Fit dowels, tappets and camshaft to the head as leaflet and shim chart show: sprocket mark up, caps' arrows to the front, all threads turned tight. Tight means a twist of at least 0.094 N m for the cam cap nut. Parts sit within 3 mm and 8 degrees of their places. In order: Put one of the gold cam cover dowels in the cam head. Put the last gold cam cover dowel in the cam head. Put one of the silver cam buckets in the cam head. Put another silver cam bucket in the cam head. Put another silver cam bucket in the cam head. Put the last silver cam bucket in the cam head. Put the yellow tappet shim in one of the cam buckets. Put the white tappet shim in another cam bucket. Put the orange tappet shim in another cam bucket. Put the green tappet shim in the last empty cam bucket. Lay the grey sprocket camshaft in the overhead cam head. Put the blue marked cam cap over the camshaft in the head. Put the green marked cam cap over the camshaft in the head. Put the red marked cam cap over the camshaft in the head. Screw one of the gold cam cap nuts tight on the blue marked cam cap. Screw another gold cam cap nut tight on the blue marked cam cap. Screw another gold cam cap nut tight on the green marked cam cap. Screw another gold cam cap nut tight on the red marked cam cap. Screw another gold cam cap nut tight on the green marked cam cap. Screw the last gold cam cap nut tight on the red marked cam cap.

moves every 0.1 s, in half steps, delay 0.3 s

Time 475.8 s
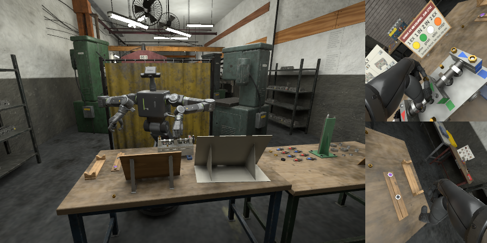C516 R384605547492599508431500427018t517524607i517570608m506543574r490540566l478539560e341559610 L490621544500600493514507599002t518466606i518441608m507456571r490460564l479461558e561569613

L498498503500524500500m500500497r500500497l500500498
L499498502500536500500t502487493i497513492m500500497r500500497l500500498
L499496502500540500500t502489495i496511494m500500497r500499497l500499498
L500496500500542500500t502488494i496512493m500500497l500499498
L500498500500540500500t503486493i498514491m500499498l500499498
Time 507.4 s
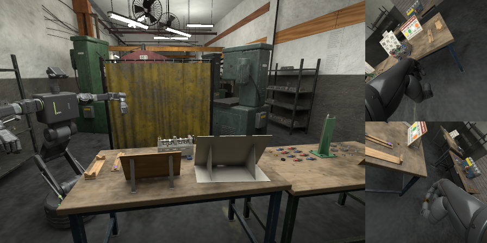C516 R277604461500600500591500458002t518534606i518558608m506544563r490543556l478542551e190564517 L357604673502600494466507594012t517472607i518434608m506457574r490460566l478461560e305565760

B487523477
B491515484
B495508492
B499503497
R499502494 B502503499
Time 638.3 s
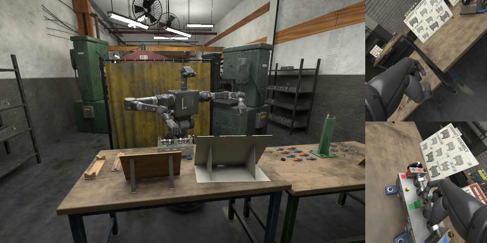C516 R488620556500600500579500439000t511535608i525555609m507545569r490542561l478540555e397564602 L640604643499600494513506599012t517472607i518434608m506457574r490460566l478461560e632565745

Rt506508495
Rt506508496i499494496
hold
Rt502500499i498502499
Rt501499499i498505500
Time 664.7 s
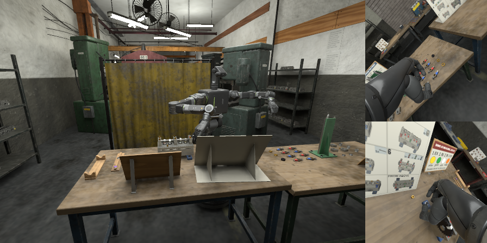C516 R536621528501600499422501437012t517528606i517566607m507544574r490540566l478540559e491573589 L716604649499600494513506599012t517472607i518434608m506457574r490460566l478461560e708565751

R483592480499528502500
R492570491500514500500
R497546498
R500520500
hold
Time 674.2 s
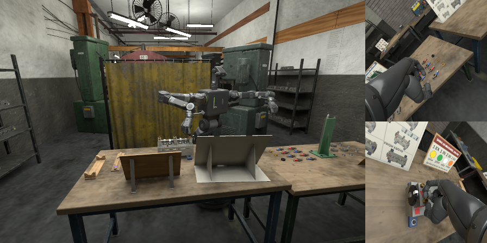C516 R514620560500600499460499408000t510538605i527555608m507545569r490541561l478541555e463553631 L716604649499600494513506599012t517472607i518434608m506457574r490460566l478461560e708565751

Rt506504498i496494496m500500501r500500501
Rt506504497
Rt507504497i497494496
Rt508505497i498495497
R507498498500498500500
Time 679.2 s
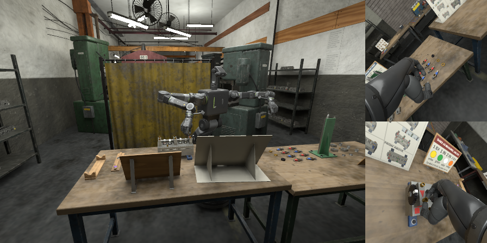C516 R514620561500600499461499408003t518533607i518558608m507545570r490541562l478541556e463553631 L716604649499600494513507599012t517472607i518434608m506457574r490460566l478461560e708565751

Rt490502500i509497500
Rt491503500i506496500
Rt497504499i502495499
Rt503507499i497493498
R501500498t506509498i495491497
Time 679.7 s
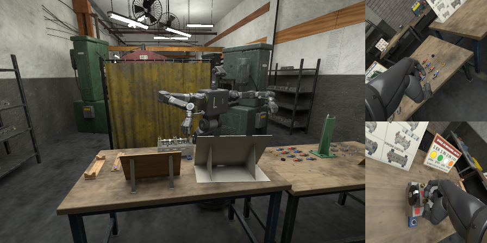C516 R514620561500600499461499408005t510533606i527560608m507545570r490541562l478541556e463553631 L716604649499600494513507599012t517472607i518434608m506457574r490460566l478461560e708565751

Rt506506498
Rt506505498
Ri496494496
Rt506505497
Rt507505497i495494496
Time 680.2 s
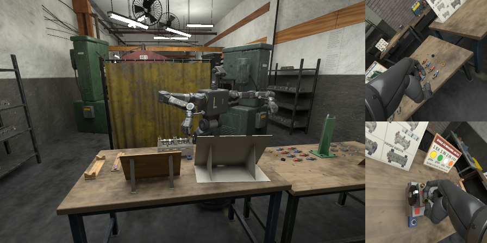C516 R514620561500600499461499408000t510537606i526555608m507545570r490541562l478541556e463553631 L716604649499600494513507599012t517472607i518434608m506457574r490460566l478461560e708565751

Rt508506496
hold
Rt506507496i498494496
hold
Rt503499500i498501500
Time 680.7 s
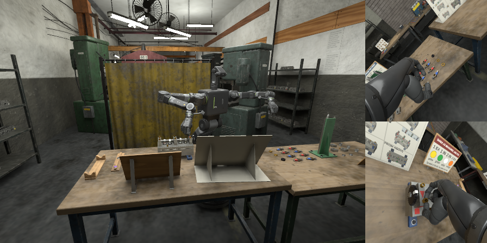C516 R514620561500600499461500408001t515535606i521556608m507545570r490541562l478541556e463553631 L716604649499600494513507599012t517472607i518434608m506457574r490460566l478461560e708565751

Rt502498500i499504500
Ri499505499
Rt499499499i502503499
Rt494500499i505501500
Rt491501499i509498500
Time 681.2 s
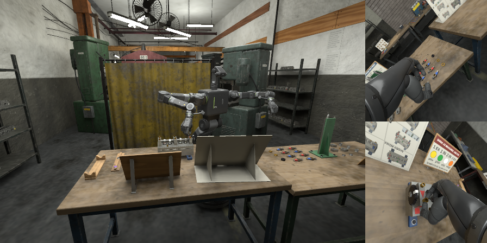C516 R514620561500600499461499408005t519532607i518560608m507545570r490541562l478541556e463553631 L716604649499600494513507599012t517472607i518434608m506457574r490460566l478461560e708565751

Rt490502500i508496500
Rt495503500i504495500
Rt501506500i499494499
Rt505508498i495492497
Rt506508498i495492497
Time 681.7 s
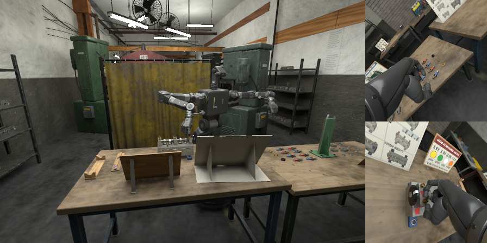C516 R514620561500600499461499408003t508534606i528558608m507545570r490541562l478541556e463553631 L716604649499600494513507599012t517472607i518434608m506457574r490460566l478461560e708565751

Rt506505498
hold
Rt506504497i496494496
hold
Rt506505497i496494496
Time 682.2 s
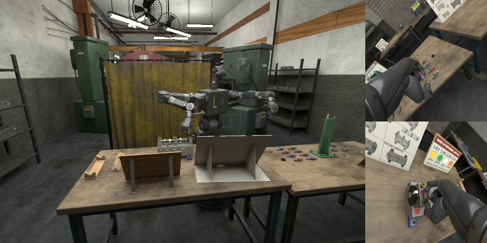C516 R514620560500600499461499408000t512538606i526555608m507545570r490541562l478541556e463553631 L715604649499600494513506599012t517472607i518434608m506457574r490460566l478461560e708565751

Rt507505497i497495496
Ri497495497
Rt506506497
hold
Rt503497500i499504501
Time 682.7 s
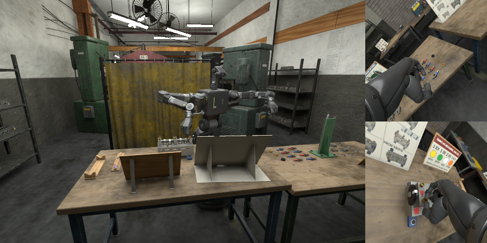C516 R513620561500600500460500408000t515536606i520555607m507545570r490541562l478541556e462553631 L715604649499600494513506599012t517472607i518434608m506457574r490460566l478461560e708565751

Rt503496500i499507501
Rt502496500i500506500
Rt497499500i504503500
Rt493501500i508499500
Rt490502500i509497500
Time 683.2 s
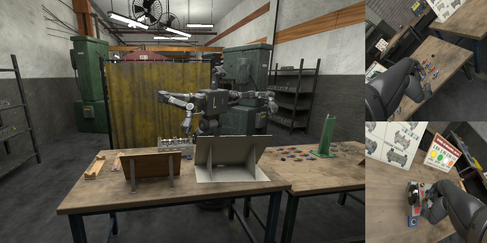C516 R514620561500600499461500408006t518532606i518561608m507545570r490541562l478541556e463553631 L716604649499600494513506599012t517472607i518434608m506457574r490460566l478461560e708565751

Rt493503500i506496500
Rt498504499i501494499
Rt503507498i496492497
Rt506509497i494491496
Rt506506498
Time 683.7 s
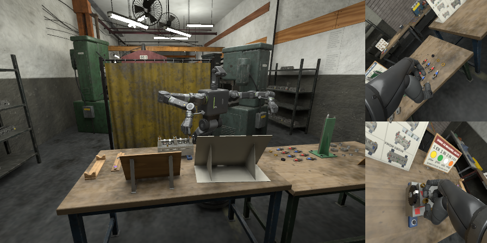C516 R514620560500600499461499408001t508535606i528557608m507545570r490541562l478541556e463553631 L716604649499600494513507599012t517472607i518434608m506457574r490460566l478461560e708565751

Ri496494497
Rt507506497
Rt507506497
Ri497494496
Rt507507496i496494496
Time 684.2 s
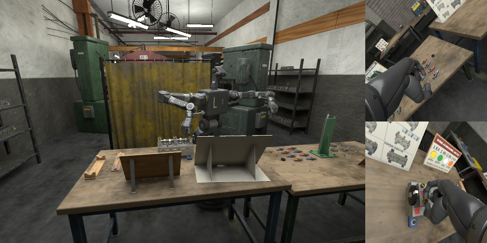C516 R514620561500600499461499408000t511536607i525556608m507545570r490541562l478541556e463553631 L716604649499600494513507599012t517472607i518434608m506457574r490460566l478461560e708565751

Rt507507496
hold
Rt506508496i499493496
Rt503500499i498501499
Rt503498499i499505500
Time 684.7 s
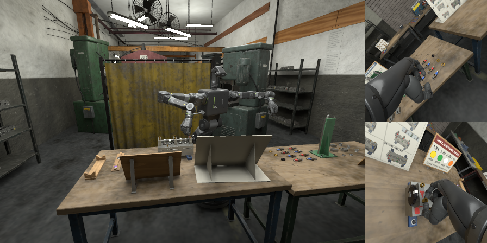C516 R514620561500600499461499408002t516534607i520557608m507545570r490541562l478541556e462553631 L715604649499600494513507599012t517472607i518434608m506457574r490460566l478461560e708565751

Ri499506500
Rt499498499i502504500
Rt494500500i506500500
Rt490502500i509497500
Rt491503500i508496500
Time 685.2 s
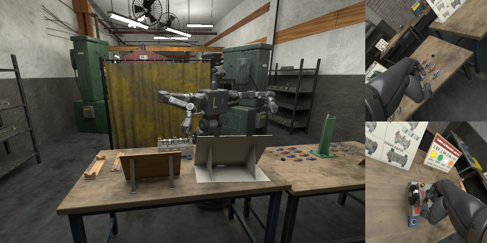C516 R514620561500600499461500408007t519532606i519562608m507545570r490541562l478541556e463553631 L716604649499600494513507599012t517472607i518434608m506457574r490460566l478461560e708565751

Rt496503500i503495500
Rt502506499i498493498
Rt506509498i495491497
Rt506507498i495493497
hold
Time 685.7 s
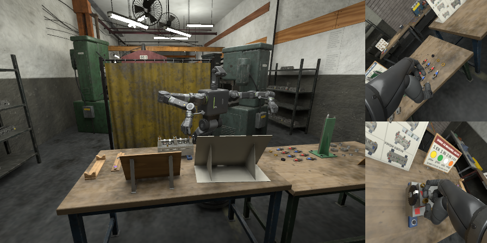C516 R514620560500600499461499408000t509536606i527556607m507545570r490541562l478541556e463553631 L716604649499600494513507599012t517472607i518434608m506457574r490460566l478461560e708565751

R501502498t506505497
Rt506506497
Rt507506496i496494495
Rt507506496
Rt507507496i496494496
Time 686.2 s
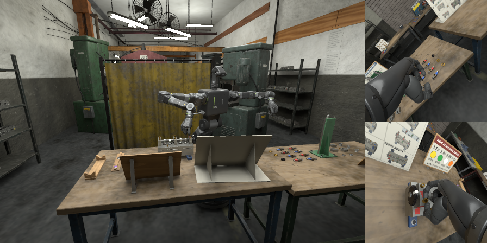C516 R514620561500600499461499408000t512536607i525556608m507545570r490541562l478541556e463553631 L716604649499600494513507599012t517472607i518434608m506457574r490460566l478461560e708565751

Rt506508496
Rt506508496
Rt503500500i498500500
R502500497t503499499i498503500
Rt503498499i499505500
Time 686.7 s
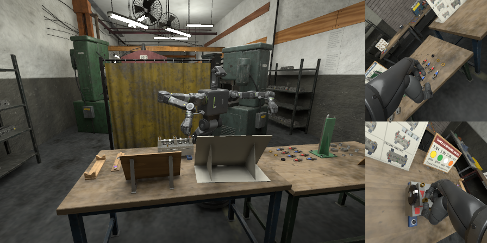C516 R514620561500600499461499408002t516534607i520557608m507545570r490541562l478541556e463553631 L716604649499600494513507599012t517472607i518434608m506457574r490460566l478461560e708565751

Rt501498499i501504500
Rt496499500i505502500
Rt491501500i508499500
Rt490503500i509496500
Ri505496500
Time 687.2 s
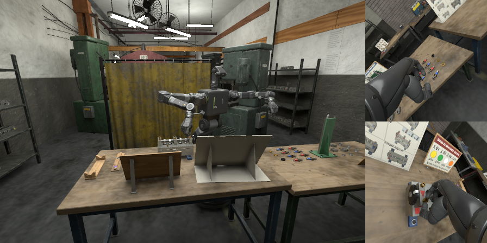C516 R514620561500600499461499408007t518531606i520562608m507545570r490541562l478541556e463553631 L716604649499600494513507599012t517472607i518434608m506457574r490460566l478461560e708565751

Rt500505499i500494498
Rt504508498i495492497
Rt506509498i495491497
Rt506505498i496493497
hold
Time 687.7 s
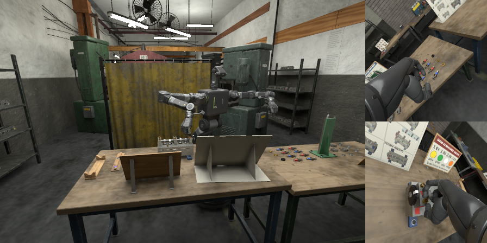C516 R514620560500600499461499408000t510537605i527555607m507545570r490541562l478541556e463553631 L716604649499600494513507599012t517472607i518434608m506457574r490460566l478461560e708565751

Ri495494496
Rt507505497
Ri495494496
Rt507506497
Rt506507496i497494496
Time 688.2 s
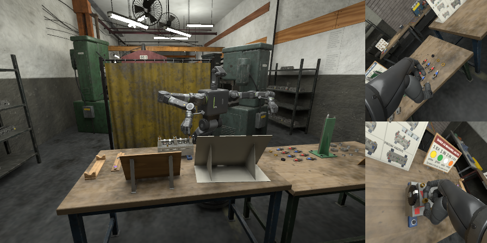C516 R514620561500600499461500408000t512536606i524556608m507545570r490541562l478541556e463553631 L716604649499600494513507599012t517472607i518434608m506457574r490460566l478461560e708565751

Rt506508496
hold
Rt502499500i500502500
Rt502498500i500505500
Rt501498499
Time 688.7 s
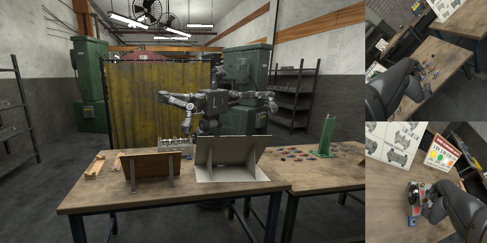C516 R514620561500600499461500408002t518534606i518556608m507545570r490541562l478541556e463553631 L716604649499600494513507599012t517472607i518434608m506457574r490460566l478461560e708565751

Rt498499499i503503500
Rt493500500i507500500
Rt490502500i509497500
Rt491503500i506496500
Rt497504499i502495499
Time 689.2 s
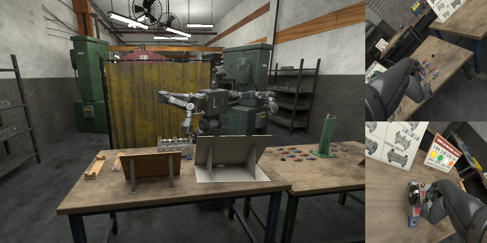C516 R514620561500600499461499408007t516532606i522561608m507545570r490541562l478541556e463553631 L716604649499600494513507599012t517472607i518434608m506457574r490460566l478461560e708565751

Rt503507498i497493497
Rt506509498i495491497
Rt506506499i495493497
hold
Rt506505498
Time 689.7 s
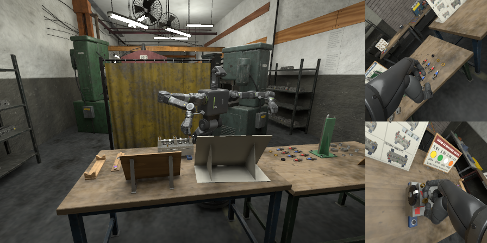C516 R514620560500600499461499408000t510537605i527555607m507545570r490541562l478541556e463553631 L716604649499600494513507599012t517472607i518434608m506457574r490460566l478461560e708565751

Rt506505497
Rt507505496i496494495
Rt507506496
Rt507507496i496494495
Rt506507496i498493496
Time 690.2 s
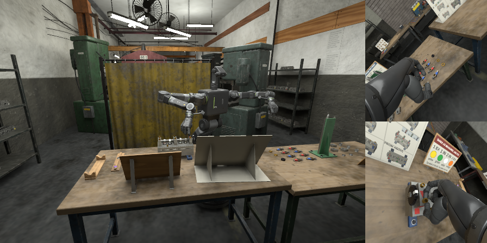C516 R514620561500600499461500408000t513536606i524556608m507545570r490541562l478541556e463553631 L716604649499600494513507599012t517472607i518434608m506457574r490460566l478461560e708565751

hold
Rt502499500i499501500
Rt502498500i499504500
Rt502498500i499505500
Rt499499499i501504499
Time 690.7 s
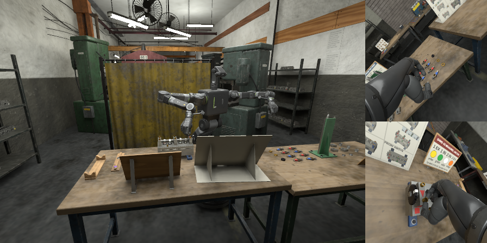C516 R514620561500600499461500408002t518534606i519557608m507545570r490541562l478541556e463553631 L716604649499600494513507599012t517472607i518434608m506457574r490460566l478461560e708565751

Rt494500499i505501500
Rt490501500i509498500
Rt490502500i508496500
Rt495503500i504495500
R501500498t501506499i499493499
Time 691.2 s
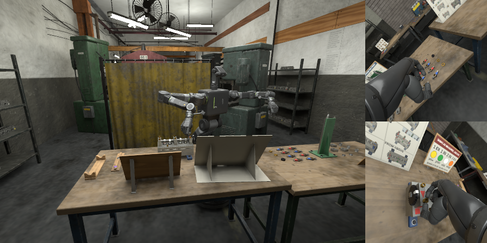C516 R514620561500600499461499408007t515532606i522562608m507545570r490541562l478541556e463553631 L716604649499600494513507599012t517472607i518434608m506457574r490460566l478461560e708565751

Rt506509498i496492497
Rt506509497i495492496
Rt506505498
hold
Rt507504498i496493496
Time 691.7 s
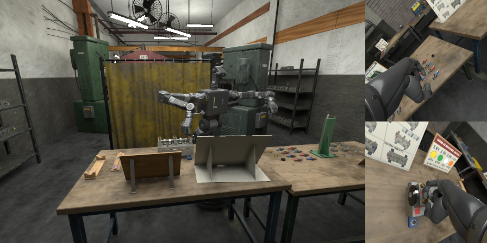C516 R514620560500600499461499408000t510537606i527555608m507545570r490541562l478541556e463553631 L716604649499600494513506599012t517472607i518434608m506457574r490460566l478461560e708565751

Rt507505497
Rt507505497i495493496
Rt507506496
Rt507507496i497493496
Ri499493496
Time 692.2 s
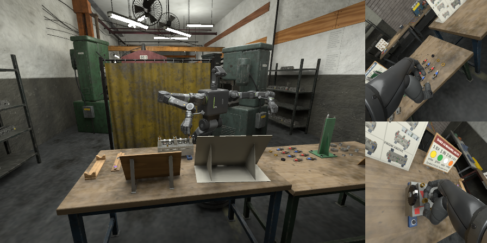C516 R514620561500600499461500408000t513535606i523556608m507545570r490541562l478541556e463553631 L716604649499600494513507599012t517472607i518434608m506457574r490460566l478461560e708565751

hold
Rt502499500i499503500
Rt502498499i500505499
Rt500498499
Rt496499500i504502500
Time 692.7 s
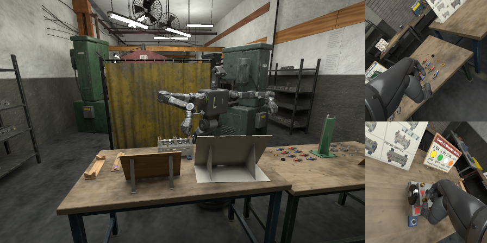C516 R514620561500600499461500408002t518534606i518557608m507545570r490541562l478541556e463553631 L716604649499600494513507599012t517472607i518434608m506457574r490460566l478461560e708565751

Rt492501500i508499500
Rt490502500i509497500
Rt493503500i506496500
Rt498504499i500495499
Rt503507498i496492498
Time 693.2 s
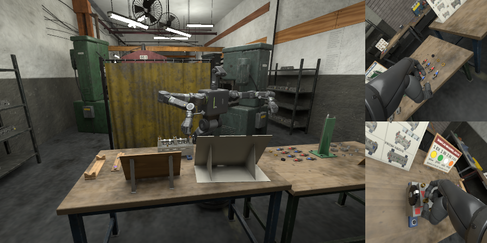C516 R514620561500600499461499408006t513532606i525561608m507545570r490541562l478541556e463553631 L716604649499600494513507599012t517472607i518434608m506457574r490460566l478461560e708565751

R501500498t506509498i495491497
Rt506506499i496493497
Rt506505498
Rt506505497i495494496
Rt507505497
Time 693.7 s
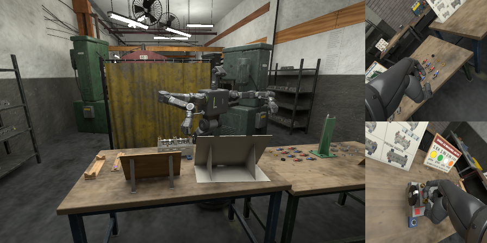C516 R514620560500600499461499408000t510537606i527555608m507545570r490541562l478541556e463553631 L716604649499600494513507599012t517472607i518434608m506457574r490460566l478461560e708565751

Rt507505497i495494496
Rt508506497
Ri497493496
Rt507507496
hold
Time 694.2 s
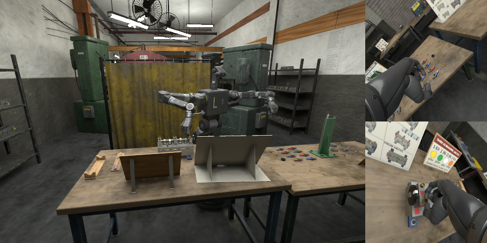C516 R514620561500600499461500408001t514535606i521557608m507545570r490541562l478541556e463553631 L716604649499600494513507599012t517472607i518434608m506457574r490460566l478461560e708565751

Rt503499500i500501500
Rt502498500i499505500
Rt501497500i499506500
Rt498498499i502503499
Rt493500500i506500500
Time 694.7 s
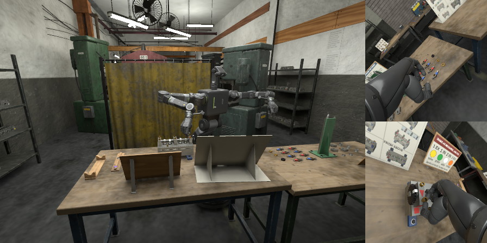C516 R514620561500600500461500408003t519533606i518558608m507545570r490541562l478541556e463553631 L715604649499600494513507599012t517472607i518434608m506457574r490460566l478461560e708565751

Rt490502500i509497500
Rt491503500i508497500
Rt496504499i503496499
Rt502506499i498493498
Rt506508498i495491497
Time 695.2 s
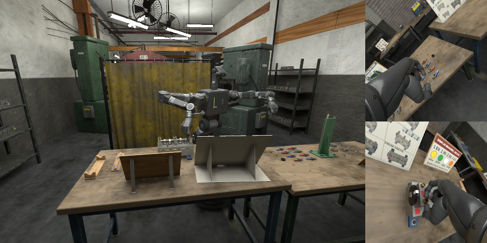C516 R514620561500600499461499408004t509533606i527559608m507545570r490541562l478541556e463553631 L716604649499600494513507599012t517472607i518434608m506457574r490460566l478461560e708565751

Rt507506499
Ri496494497
Rt506504498
Rt506504497i496494496
Rt507504497i496494496
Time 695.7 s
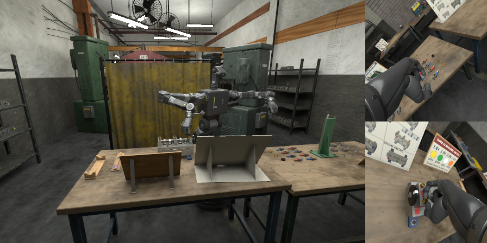C516 R514620560500600499461499408000t511538606i526555608m507545570r490541562l478541556e463553631 L716604649499600494513506599012t517472607i518434608m506457574r490460566l478461560e708565751

hold
Rt507505497i497494496
Rt508506497i498494497
hold
Rt505498500i499502500
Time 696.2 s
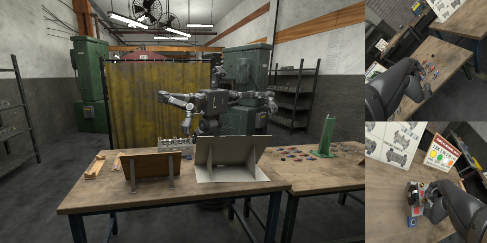C516 R513620561500600499460500408000t513536606i521556608m507545570r490541562l478541556e462553631 L715604649499600494513507599012t517472607i518434608m506457574r490460566l478461560e708565751

Rt504497500i499504500
Rt504497499i499506500
Rt501498499i501504500
Rt496500499i505502500
Rt491501500i508499500
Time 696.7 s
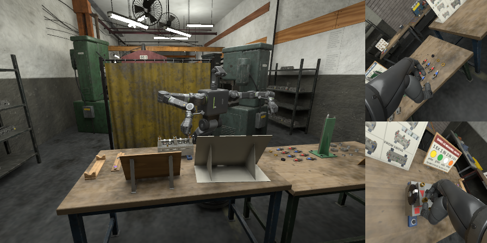C516 R514620561500600499461500408005t518532606i518560608m507545570r490541562l478541556e463553631 L716604649499600494513506599012t517472607i518434608m506457574r490460566l478461560e708565751

Rt490502500i509497500
Rt494503500i505496500
Rt500505500i500494499
Rt504508498i495491497
Rt506509498i495491497
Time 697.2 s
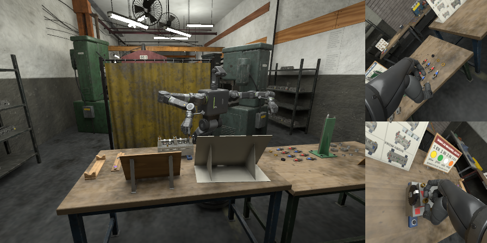C516 R514620561500600499461499408004t509533606i528560608m507545570r490541562l478541556e463553631 L716604649499600494513507599012t517472607i518434608m506457574r490460566l478461560e708565751

Rt506506498i496494497
Ri496494497
Rt506505497
Rt507506496i496494496
Rt507506496i496494496
